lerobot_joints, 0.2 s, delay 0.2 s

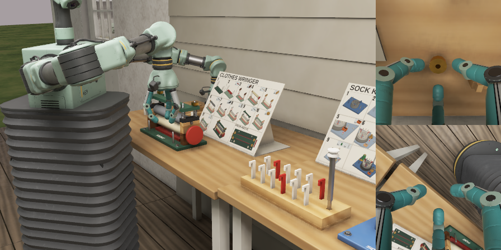R joints 105 44 -88 111 -117 120 57, 449 -202 239, 0 0 -100, -87 50 0, 40, tips 0 -28 146, 24 14 146, -24 14 146. L joints 86 68 -102 58 -110 90 128, 466 624 41, 0 0 -100, -97 25 0, 45, tips 0 31 146, 26 -16 146, -26 -16 146. Torso joints 318. Base. Camera 810 -1352 566, -23 93 -28, 97 24 -3
{"right_j1.pos": 104.7, "right_j2.pos": 43.8, "right_j3.pos": -88.4, "right_j4.pos": 110.8, "right_j5.pos": -116.7, "right_j6.pos": 119.9, "right_j7.pos": 57.3, "right_grip.pos": 28, "right_thumb_x.pos": 0.0, "right_thumb_y.pos": -27.9, "right_thumb_z.pos": 146.4, "right_index_x.pos": 24.5, "right_index_y.pos": 13.8, "right_index_z.pos": 146.4, "right_middle_x.pos": -23.7, "right_middle_y.pos": 14.1, "right_middle_z.pos": 146.4, "left_j1.pos": 85.9, "left_j2.pos": 68.2, "left_j3.pos": -102.0, "left_j4.pos": 58.4, "left_j5.pos": -109.7, "left_j6.pos": 90.3, "left_j7.pos": 128.3, "left_grip.pos": 32, "left_thumb_x.pos": 0.0, "left_thumb_y.pos": 30.8, "left_thumb_z.pos": 146.5, "left_index_x.pos": 26.3, "left_index_y.pos": -15.6, "left_index_z.pos": 146.4, "left_middle_x.pos": -26.3, "left_middle_y.pos": -15.6, "left_middle_z.pos": 146.5, "t1.pos": 317.9, "forward.pos": 0.0, "left.pos": 0.0, "turn_left.pos": 0.0}

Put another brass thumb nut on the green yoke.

{"right_j1.pos": 104.7, "right_j2.pos": 43.8, "right_j3.pos": -88.4, "right_j4.pos": 110.9, "right_j5.pos": -116.7, "right_j6.pos": 119.9, "right_j7.pos": 57.4, "right_grip.pos": 28, "right_thumb_x.pos": 0.0, "right_thumb_y.pos": -27.6, "right_thumb_z.pos": 146.4, "right_index_x.pos": 24.5, "right_index_y.pos": 13.9, "right_index_z.pos": 146.3, "right_middle_x.pos": -23.2, "right_middle_y.pos": 14.4, "right_middle_z.pos": 146.6, "left_j1.pos": 82.7, "left_j2.pos": 67.3, "left_j3.pos": -101.2, "left_j4.pos": 57.1, "left_j5.pos": -108.0, "left_j6.pos": 87.2, "left_j7.pos": 129.0, "left_grip.pos": 32, "left_thumb_x.pos": 0.0, "left_thumb_y.pos": 30.5, "left_thumb_z.pos": 146.4, "left_index_x.pos": 26.4, "left_index_y.pos": -15.8, "left_index_z.pos": 146.4, "left_middle_x.pos": -26.4, "left_middle_y.pos": -15.8, "left_middle_z.pos": 146.5, "t1.pos": 317.9, "forward.pos": 0.0, "left.pos": 0.0, "turn_left.pos": 0.0}
